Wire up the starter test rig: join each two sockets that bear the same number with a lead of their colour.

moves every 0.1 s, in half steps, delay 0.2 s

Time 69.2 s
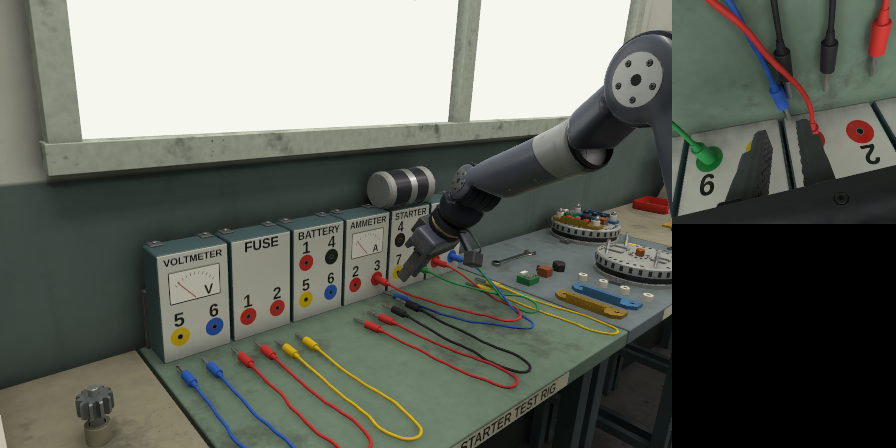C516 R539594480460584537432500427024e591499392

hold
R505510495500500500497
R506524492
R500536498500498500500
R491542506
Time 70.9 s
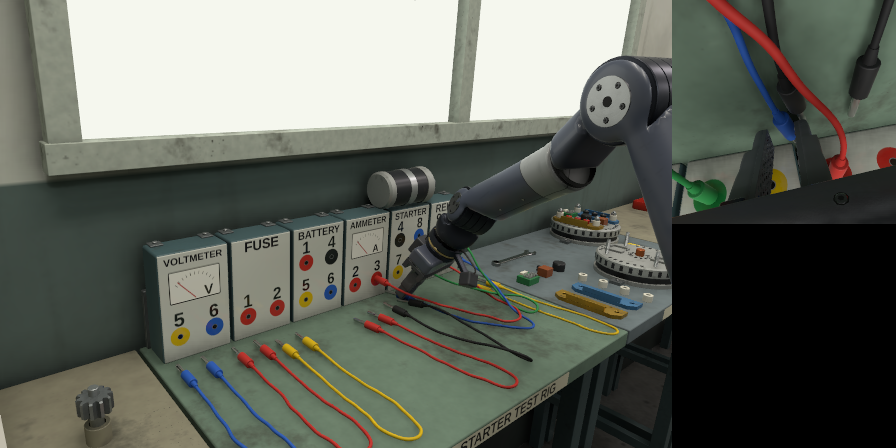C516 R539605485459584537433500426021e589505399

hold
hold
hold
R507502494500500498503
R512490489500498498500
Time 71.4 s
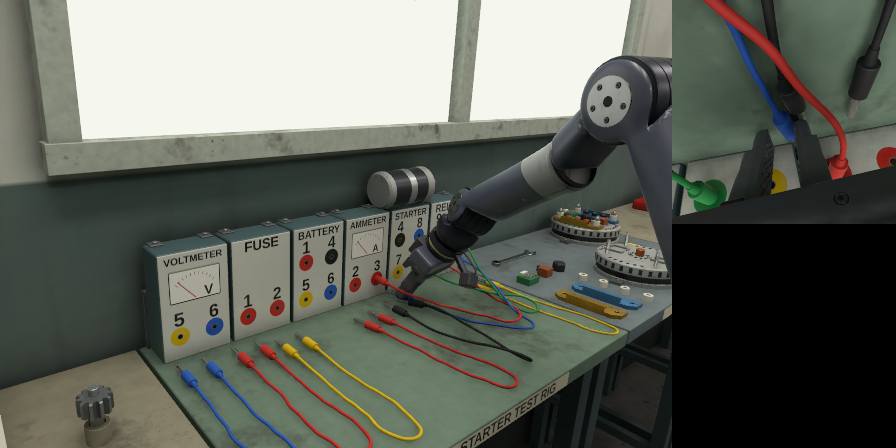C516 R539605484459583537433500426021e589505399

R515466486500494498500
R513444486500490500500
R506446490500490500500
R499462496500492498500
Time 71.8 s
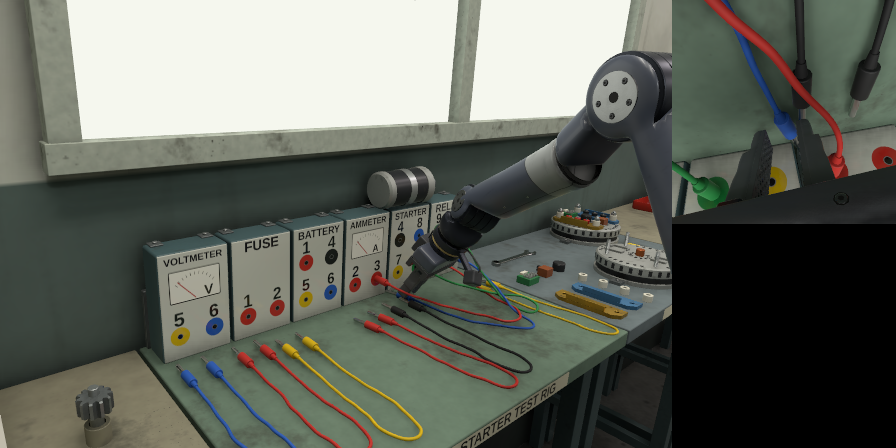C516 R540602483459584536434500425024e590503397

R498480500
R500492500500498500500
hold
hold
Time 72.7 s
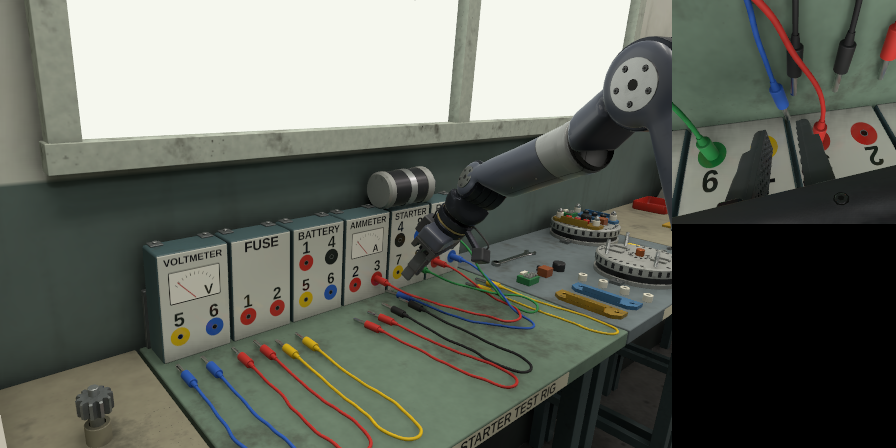C516 R541594482457584533439500421024e592501394

R548526461
R533534473
R509542494
R493538506
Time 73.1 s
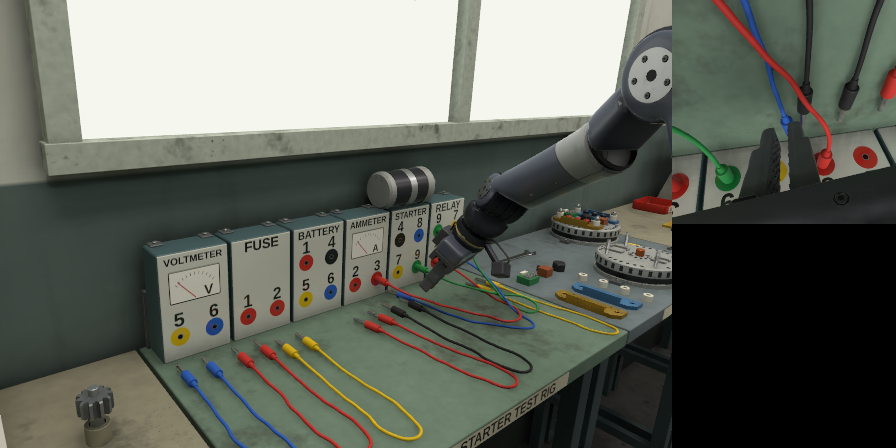C516 R549599475457584533439500421010e596498391

R488528509
R491516506
R497508503500502500515
hold
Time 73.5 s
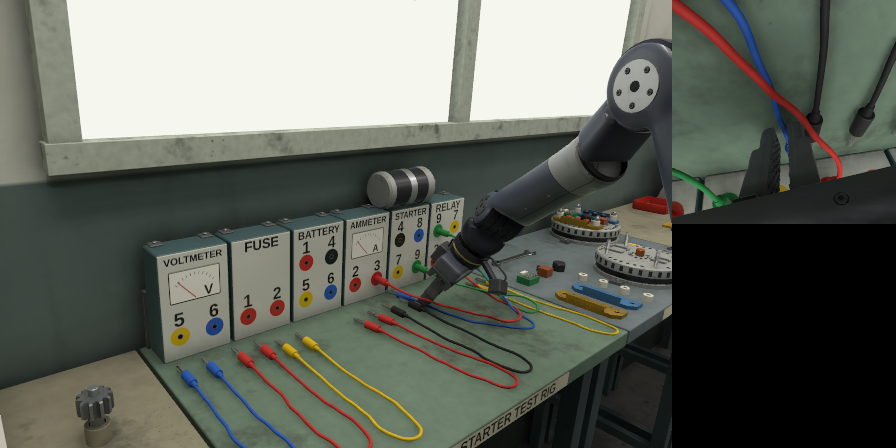C516 R548606477457584533439500421010e594501395

hold
hold
hold
hold
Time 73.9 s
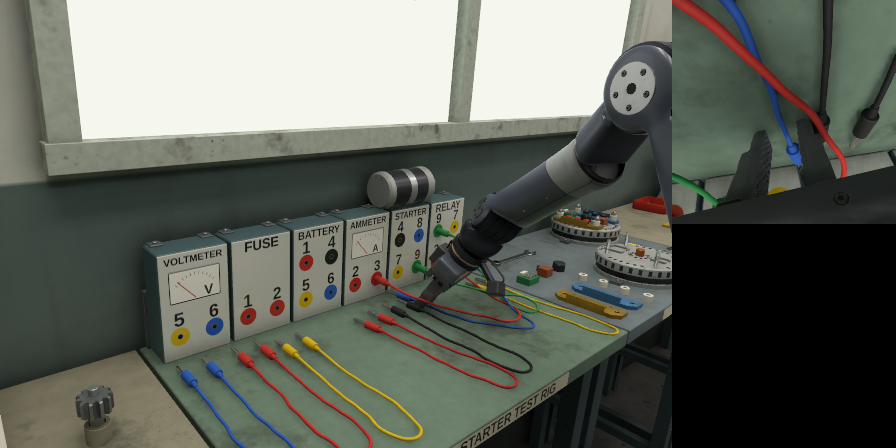C516 R547606477457584534438500421025e594502396

R498500499
R492500502
R486500510500500500497
R484500512
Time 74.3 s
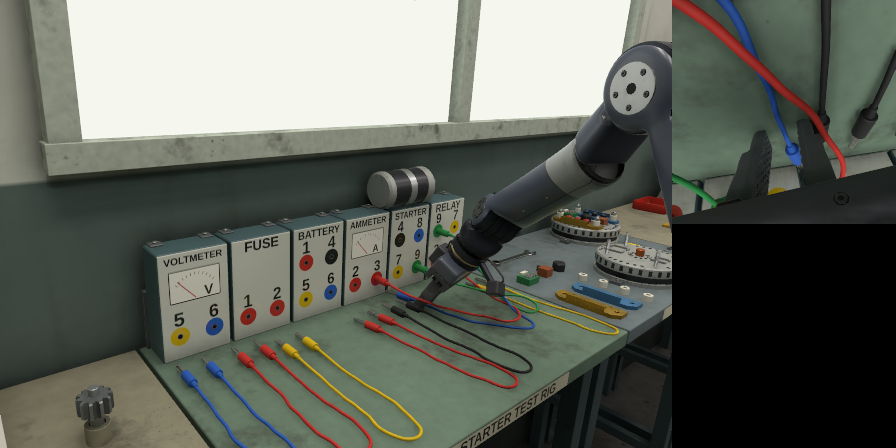C516 R547606477457584533438500421025e594502396

R483500515
R483500515
R483500513
R483502513
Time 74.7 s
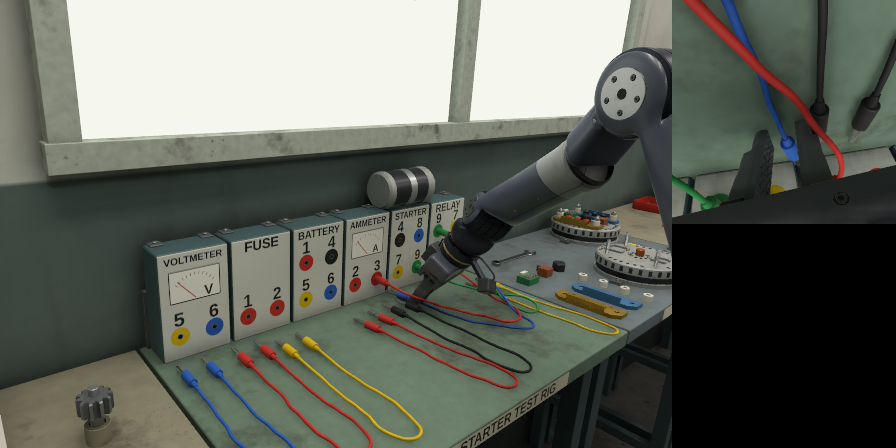C516 R544607479458584533438500421022e592503398

R483500513
R483500513
R484500512
R492500508
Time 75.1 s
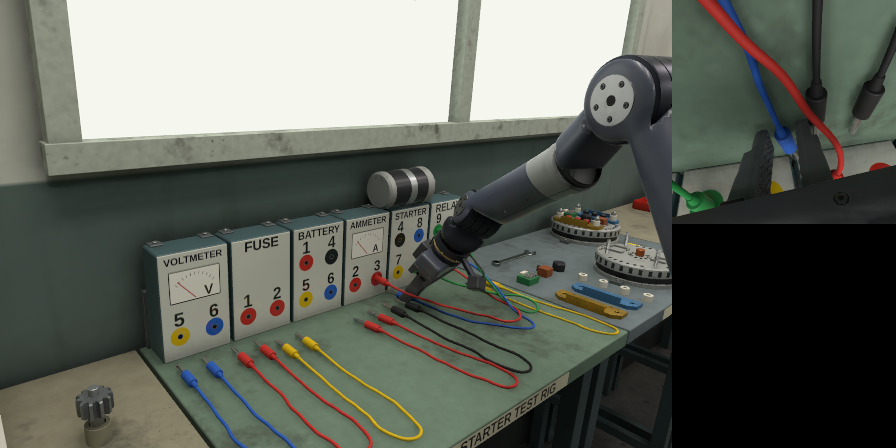C516 R540606482458584533438500421022e590505399

hold
R500500500502500501500
hold
hold
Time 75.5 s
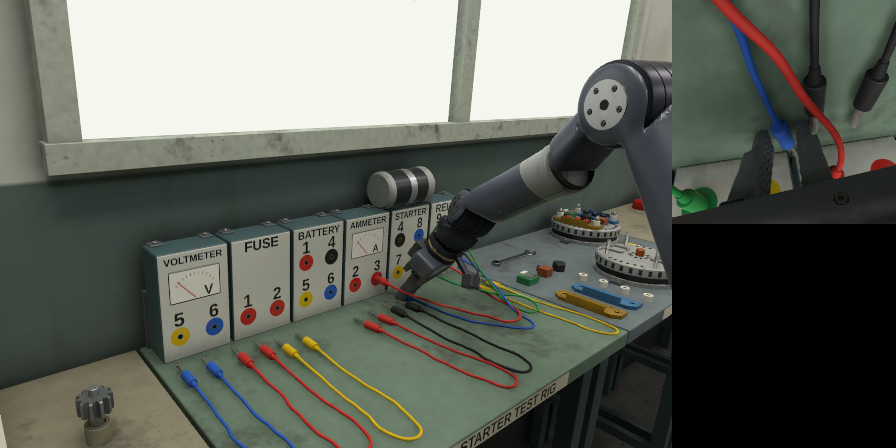C516 R538607484457584533438500421022e589506401

R500500500500500500478
hold
hold
hold
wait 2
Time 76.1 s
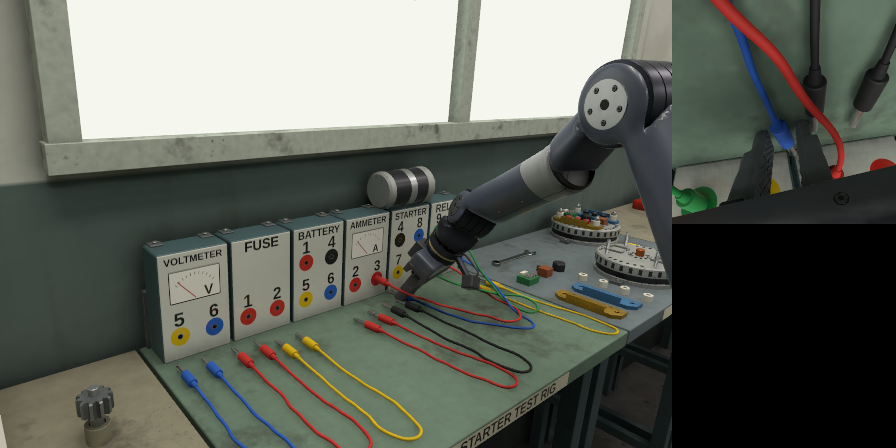C516 R538607484457584534438500421022e589506400

hold
hold
R505488497
R510472491500502500500
R518446491500508500500
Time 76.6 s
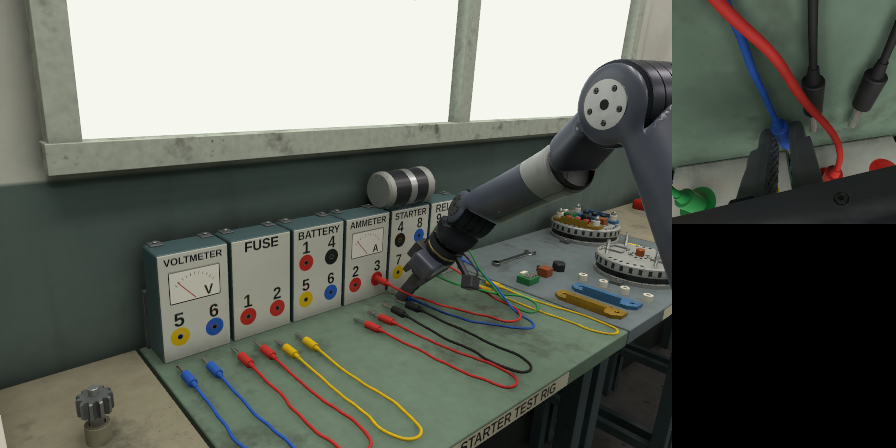C516 R538606483457584534438500421012e589506400

R527426500500516500500
R541422517500520500500
R553428532500522500500
R557440539498522500500
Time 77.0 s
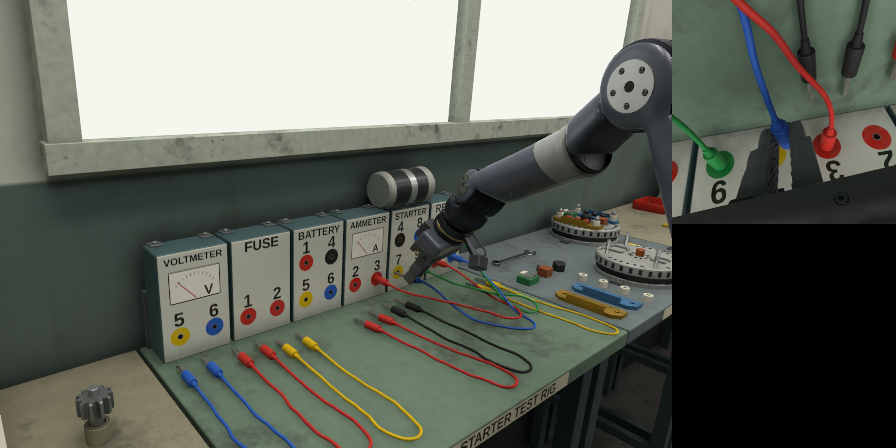C516 R542594483460584537432500427012e592501395

R553454538500520500500
R540470529500512498500
R527480516
R515488509500502500500
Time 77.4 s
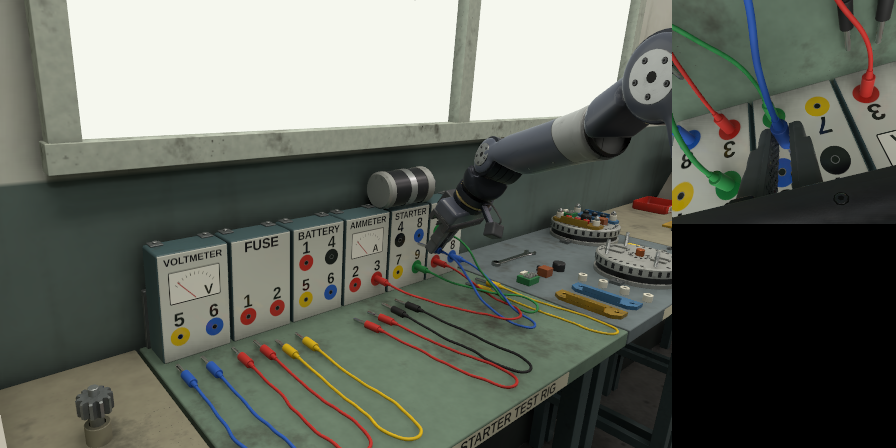C516 R554583491466584542422500437012e596498392

R504496501
hold
hold
hold
hold
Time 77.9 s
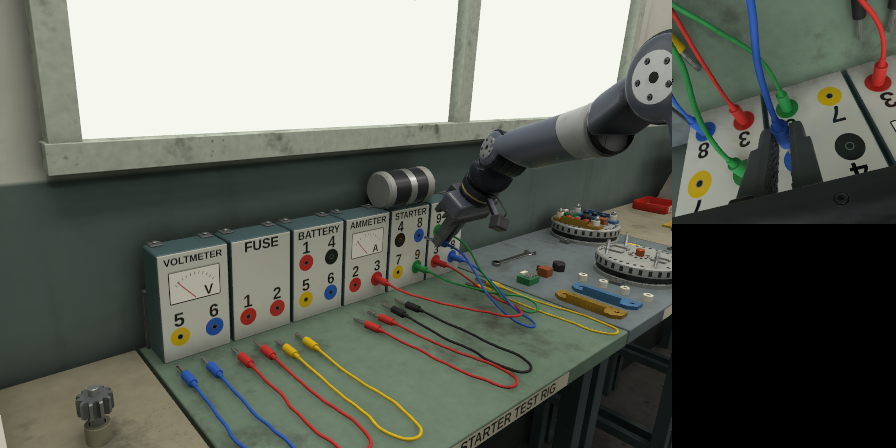C516 R556581493467584542421500439012e598499393

hold
R500500498
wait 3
R499498504500500498500
R494496510497500497500
R491496513
R491498513
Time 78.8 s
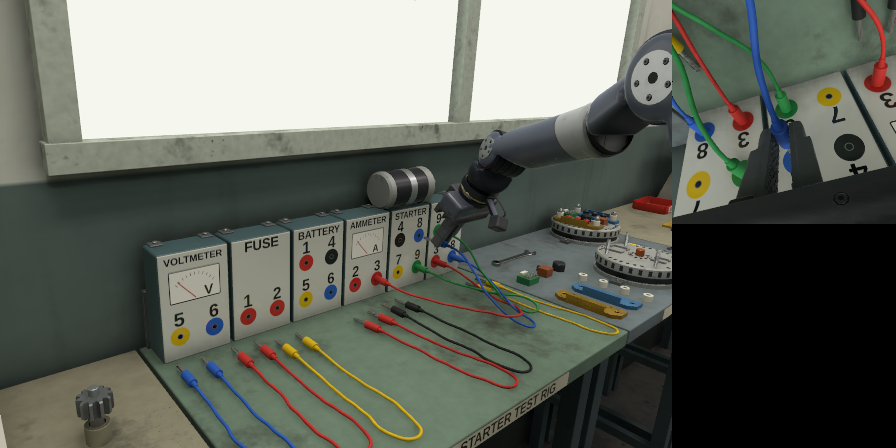C516 R556581493467585542421500438012e597499393

R489498513
R487498516
R486498518
R486498520
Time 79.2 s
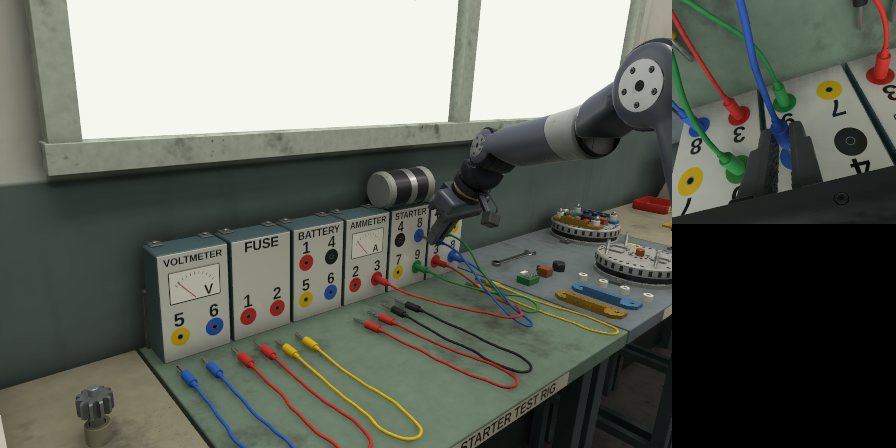C516 R553581496468585541421500438012e596501396

R485498522
R483498523
R482498525
R482498525
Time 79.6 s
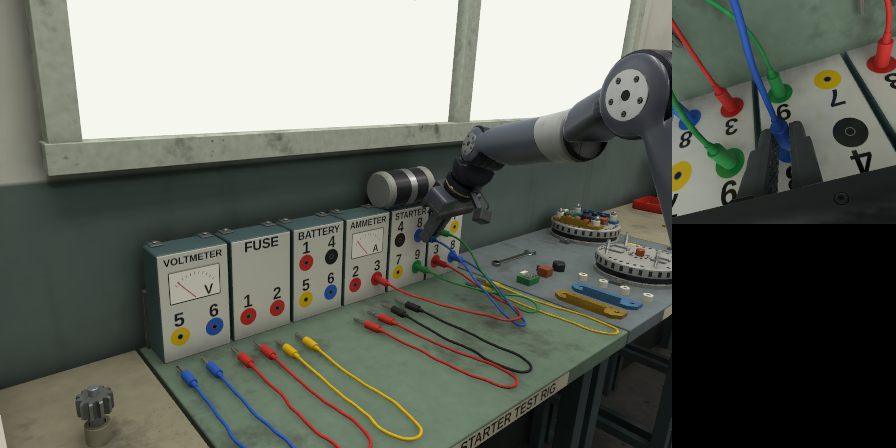C516 R551581500468586540421500438012e594504399

R486498518
R491496513
R497496505
R503498497
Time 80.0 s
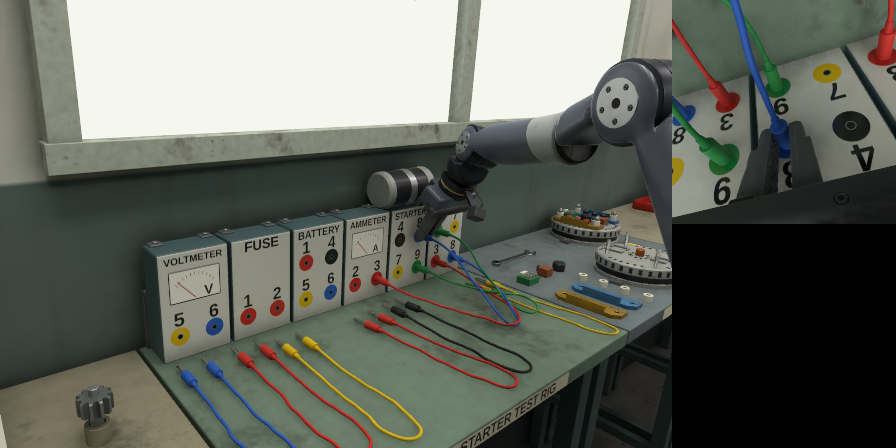C516 R549581502469586539421500438012e593506401

R505496495
R505496495
hold
hold
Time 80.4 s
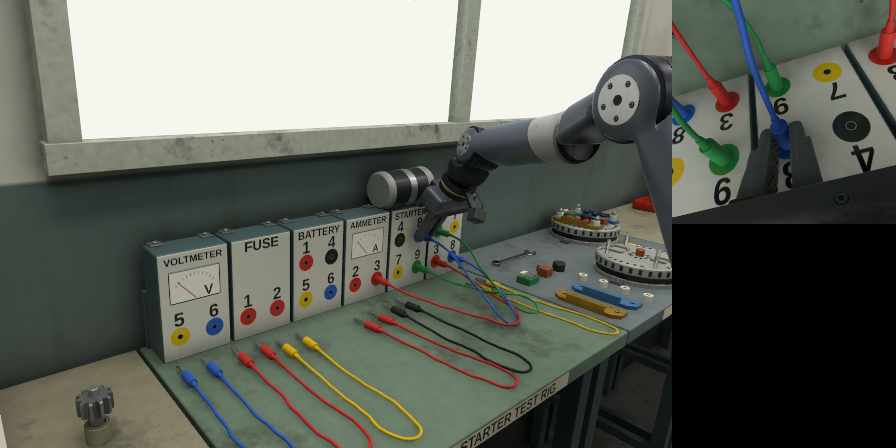C516 R549581502468585541421500438012e593505400

R505496495500500500511
hold
R503496497
hold
hold
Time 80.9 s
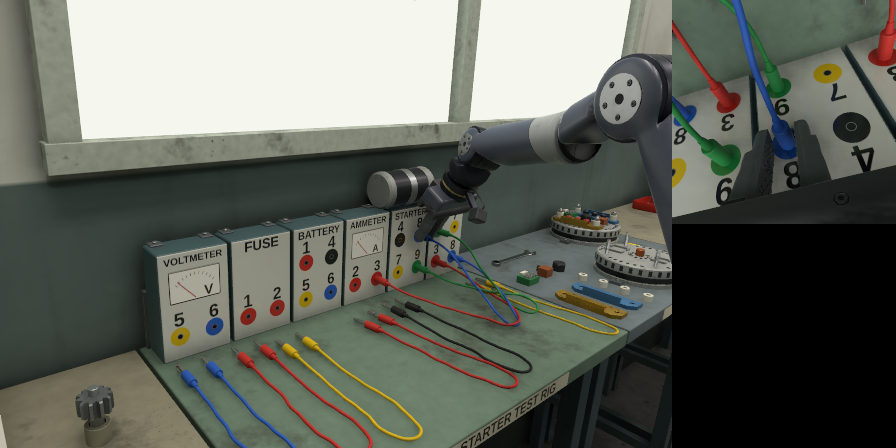C516 R550581501468585541421500438023e594504400

hold
R506486492
R517476484
R539470476498498499500
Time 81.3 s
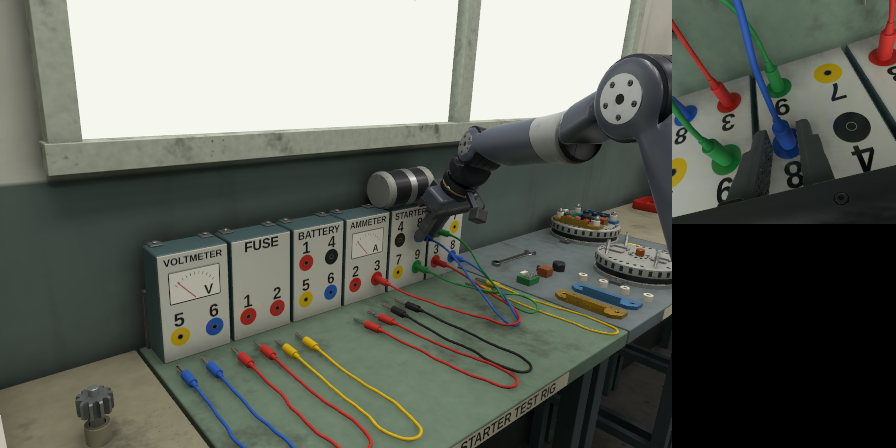C516 R550581501468585541421500438023e593504400

R563472470495496497500
R582484471495496497500
R593500475495496495500
R594516479495494495500
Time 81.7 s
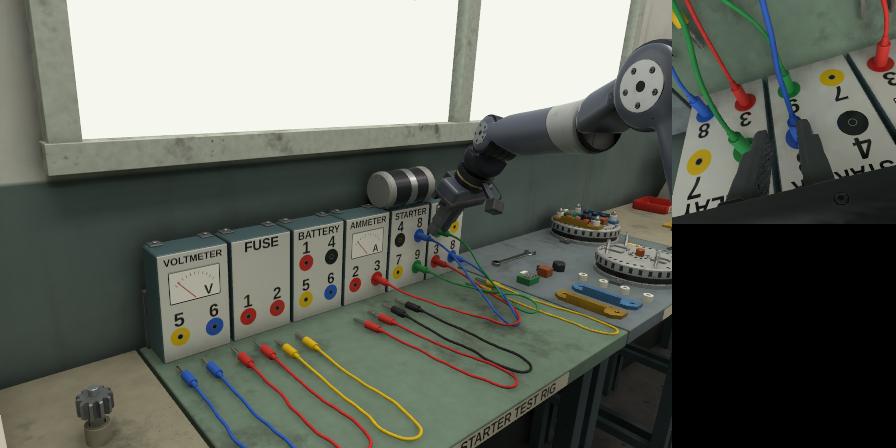C516 R557575497468586539422500437023e598500395

R588526480495494495500
R576538481494496493500
R558546484495496495500
R538542488495498497500
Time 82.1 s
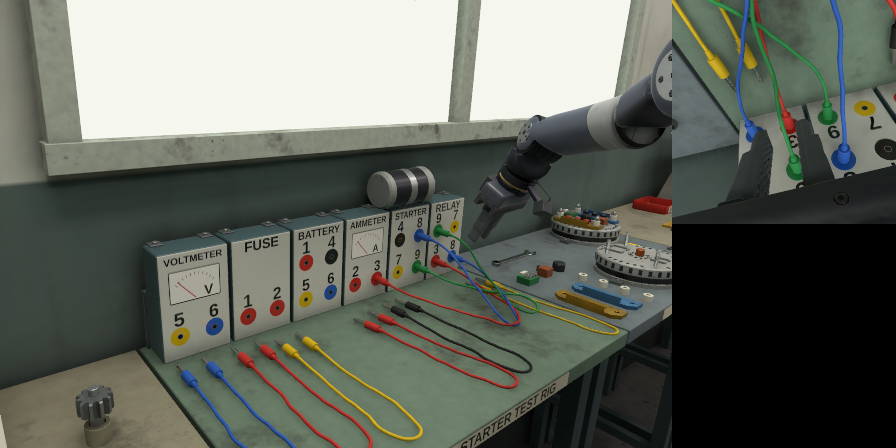C516 R577578492470589535425500434023e605497392

R523528492
R509512496500500498500
hold
hold
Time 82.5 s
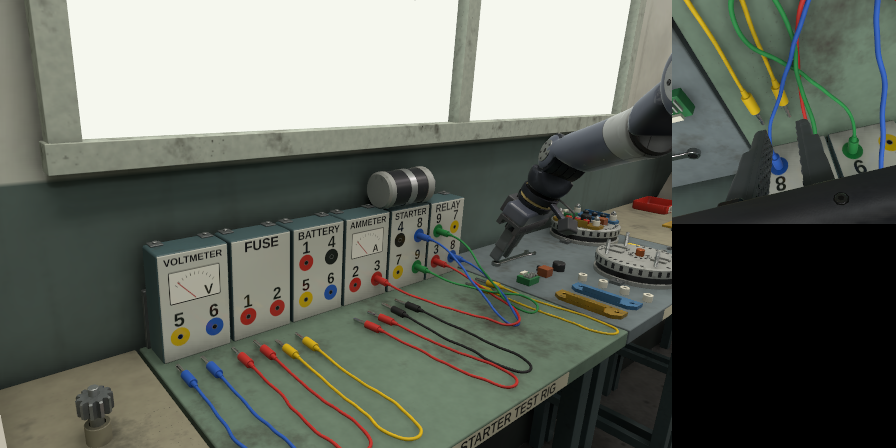C516 R586587490471590531426500433023e608498394

hold
R490504511500498500483
R479512522
R469526532500498500500
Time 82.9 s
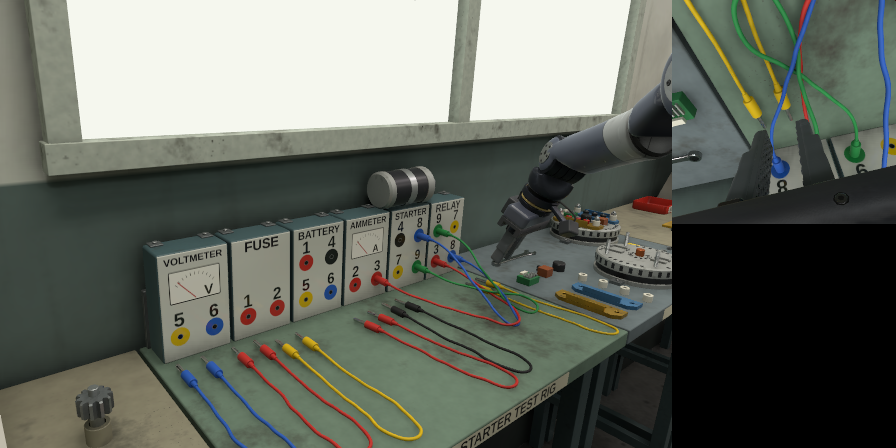C516 R586587490472591531426500433023e608498394

R466536537500498500500
R471544532500498498500
R480544519500498498500
R487540514500498500500
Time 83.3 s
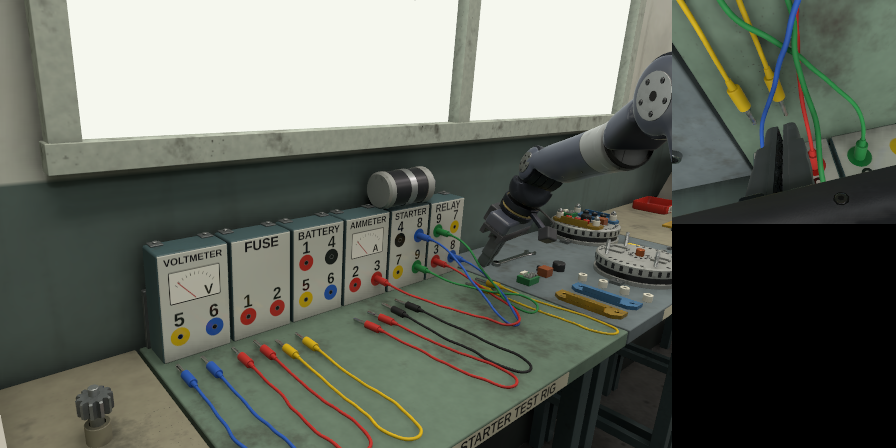C516 R580594497471591530427500431003e605503401

R490534511
R493522506
R498510500
R506502492
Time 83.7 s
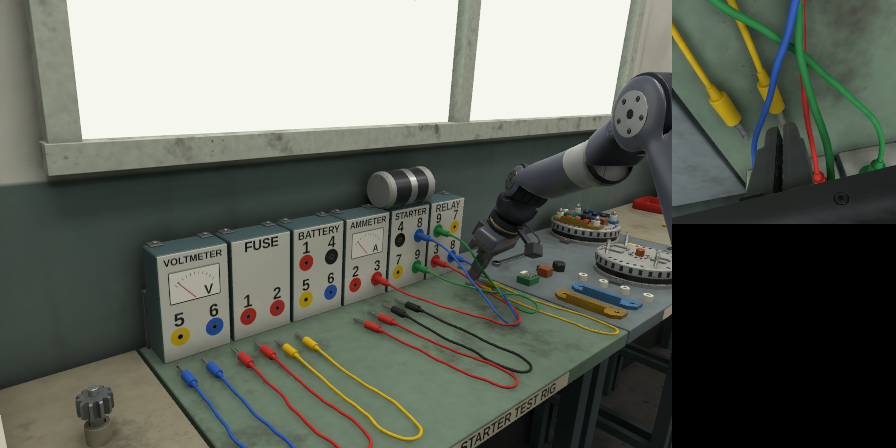C516 R577602500472591529428500431003e603509407

R513500486
R517498484
R516498482
R518498481
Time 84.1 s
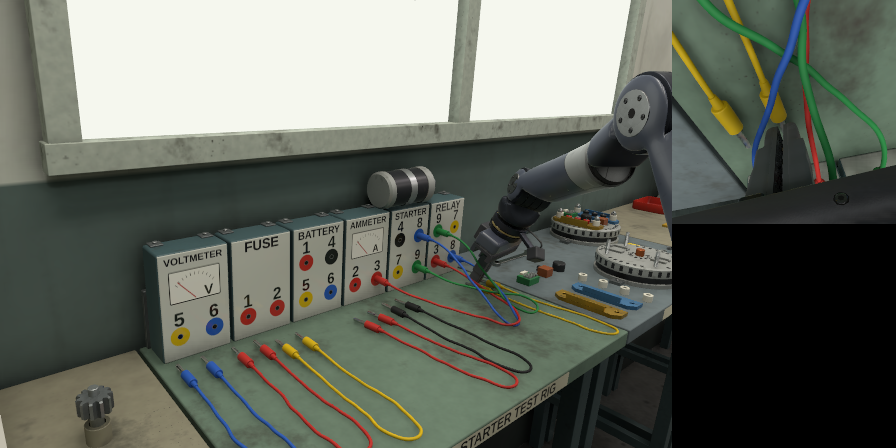C516 R578603499471591530428500431003e603509407

R516498482
R510500489
R503498495500500500521
R501498498
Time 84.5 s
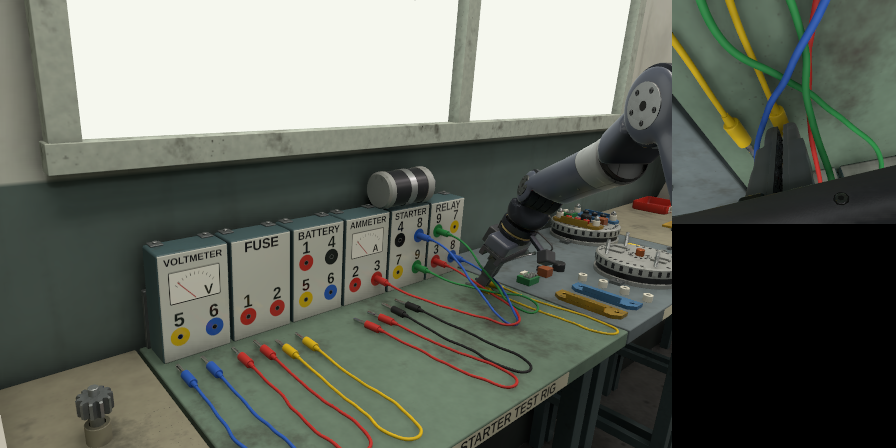C516 R581603495471591530428500431003e605506405

hold
hold
R502500500
R500508500
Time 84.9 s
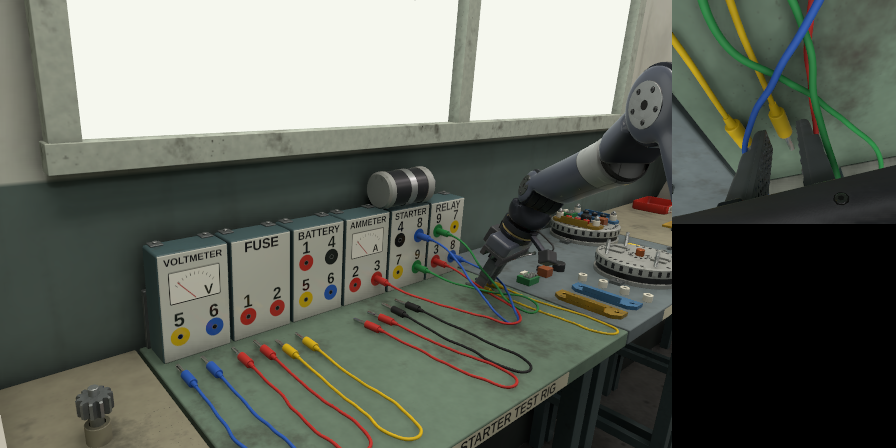C516 R581603495471591530428500431024e605506405

R500514498
R500514498
R501512498
hold
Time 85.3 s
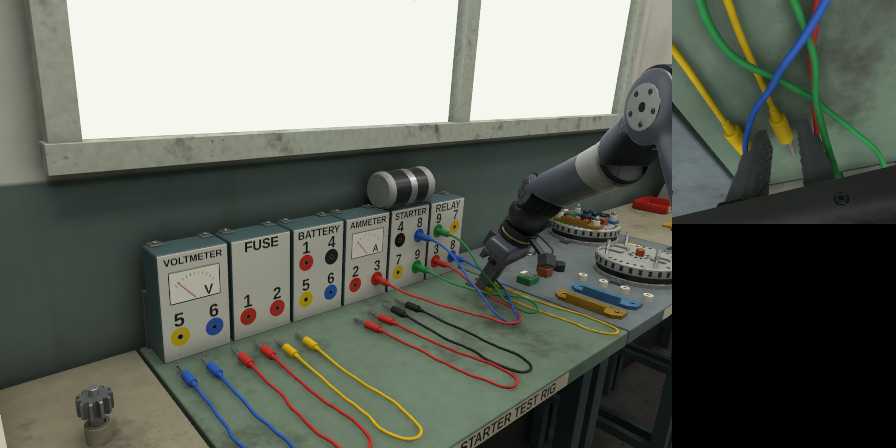C516 R581605495471591530428500431024e605507405

R501502498
hold
hold
R502500500500500500476
hold
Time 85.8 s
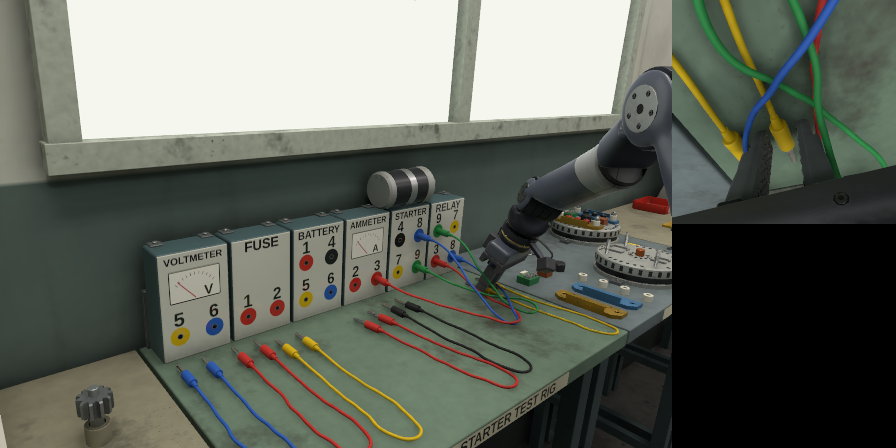C516 R581607495471591530428500431024e605507406

hold
hold
hold
hold
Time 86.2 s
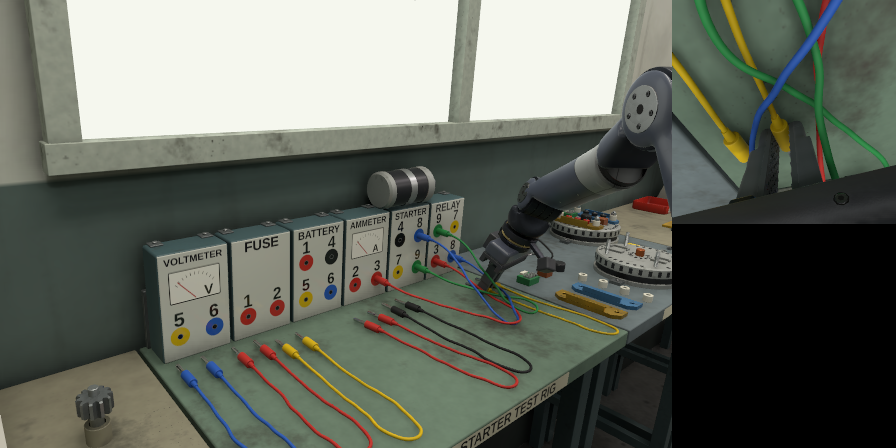C516 R582607495471591530428500431012e605507406

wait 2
R500484498
R500464498
R500436498500502500500
R501416498
R499402496500504500500
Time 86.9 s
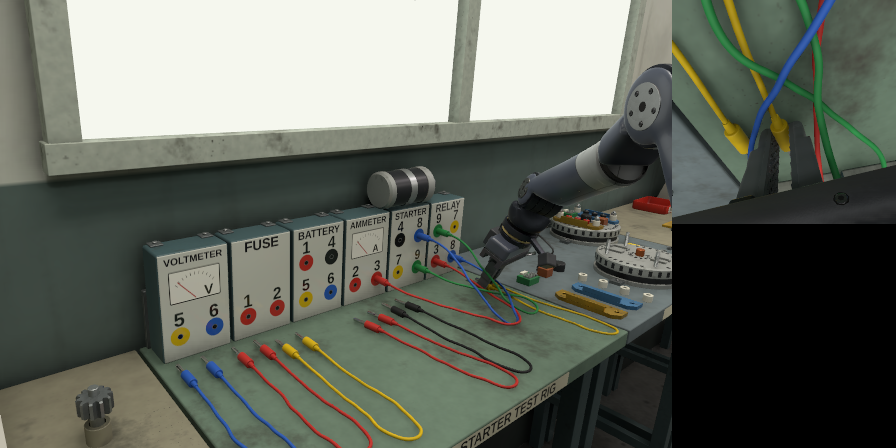C516 R581603495471591530428500431012e605506405

R492402494500504500500
R465418484500504500500
R439442472500504500500
R418468461500504500500
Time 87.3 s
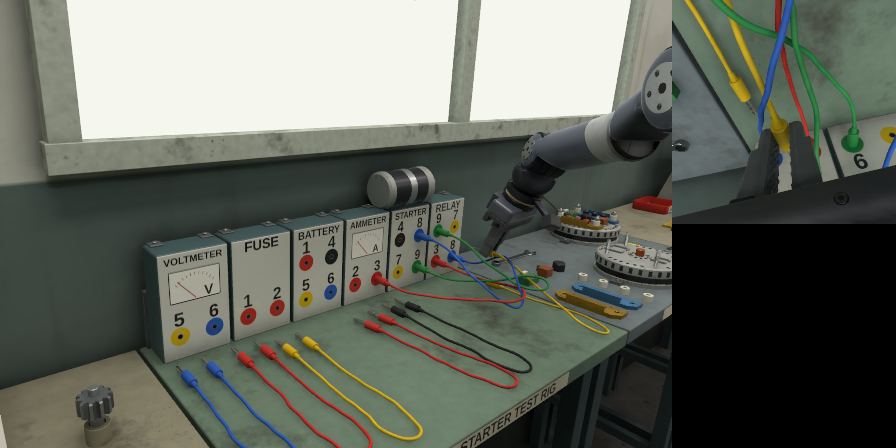C516 R581584495472591530426500432012e605501397

R411490458500504500500
R409502459500504500500
R412512462498504500500
R426538475
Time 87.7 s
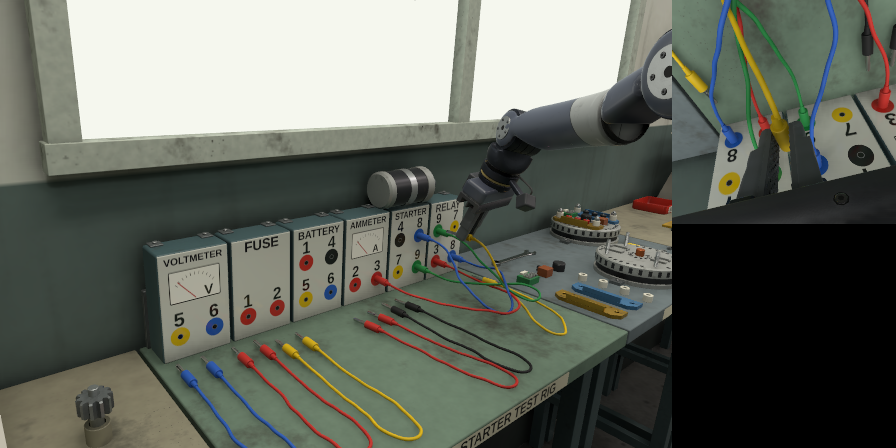C516 R564576487474591531424501435012e600497390

R444568491500504502500
R466582504500504502500
R482576511
R494560510500502500500
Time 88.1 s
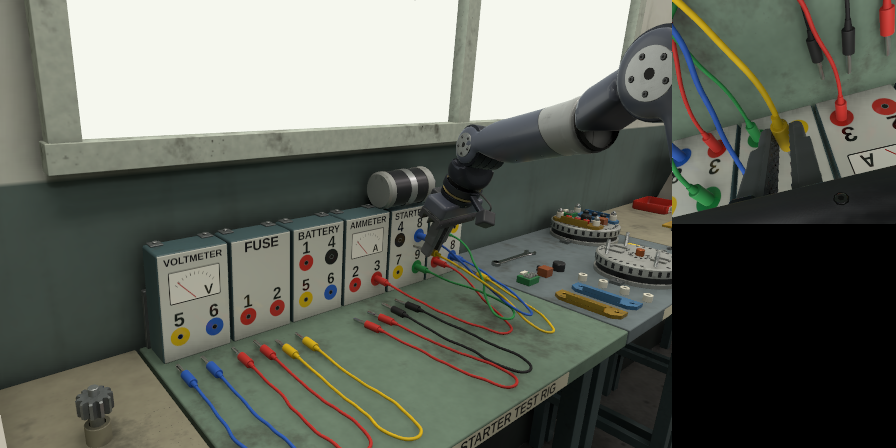C516 R548585482475591531422500437012e593498391

R497538505
R499516502
hold
hold
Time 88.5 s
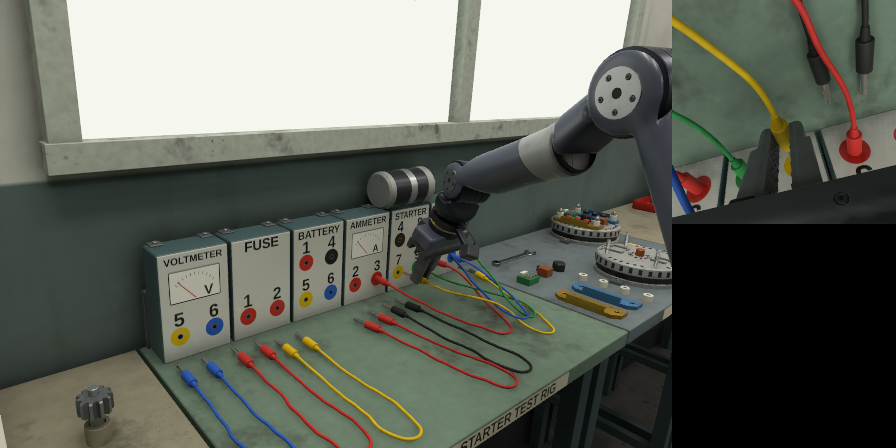C516 R545598484475591532421500438012e589503397

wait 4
R504498499
hold
hold
hold
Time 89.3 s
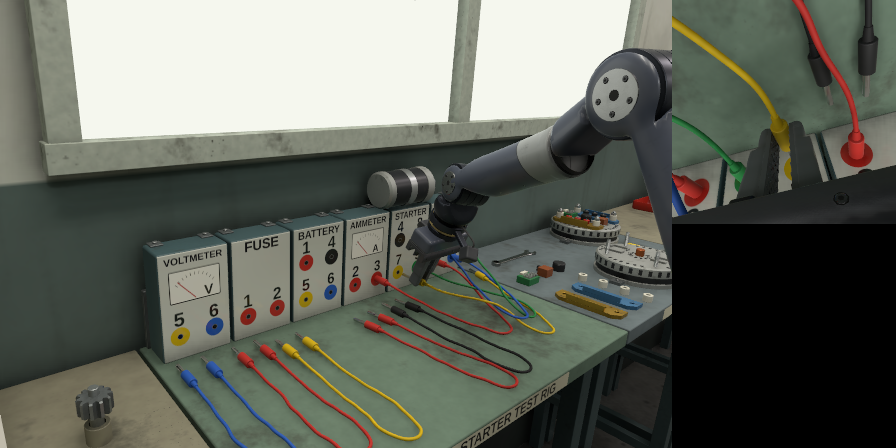C516 R545599484475591532421500438012e589503397

R497498503
R492498508498500499500
R488498511
R489498513500500500500
R489498513
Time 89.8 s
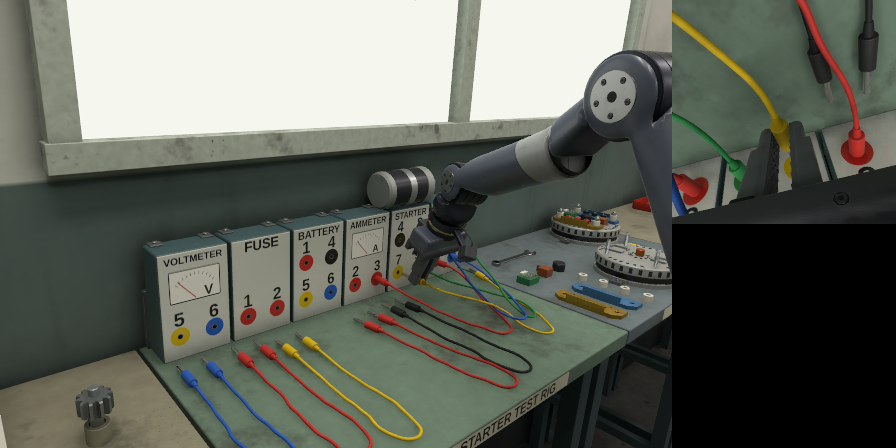C516 R544599485476592531421500438012e589504398

R489498515
R488498517
R484498520
R483498521
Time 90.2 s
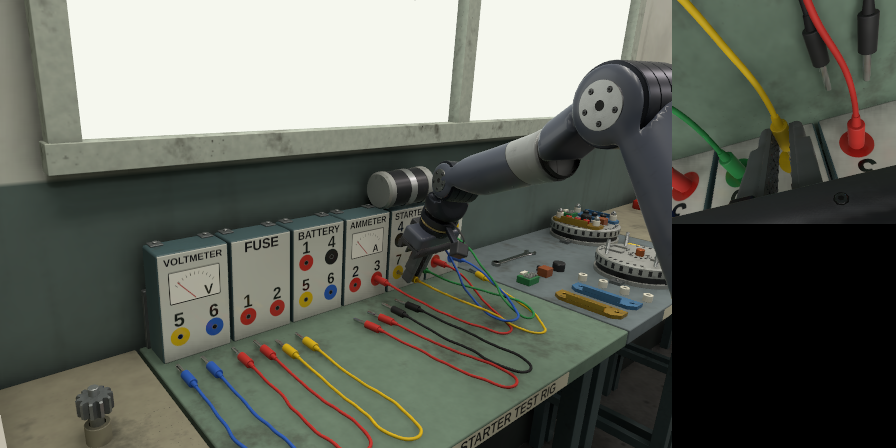C516 R542599489476592531421500438012e587507400

R483498523
R483498523
R486498520
R489498515
